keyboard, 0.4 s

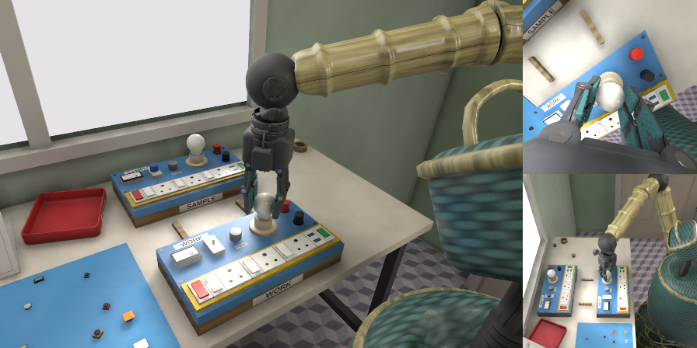R 28 397 556, 0 100 0, 96 0 -28, 42. Camera 509, 3 52 85, 100 -5 0

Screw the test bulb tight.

> e24 x4
